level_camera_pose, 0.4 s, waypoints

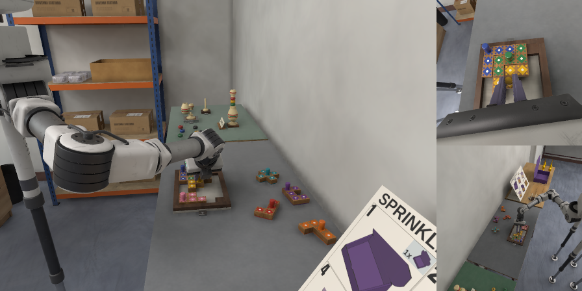R -67 460 895, -18 76 62, 96 0 28, 15. Base. Camera 507, 0 36 93, 100 1 0
R483615474482576562596500528015 B500500500

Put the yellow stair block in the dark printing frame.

R483615474481577561596501528030
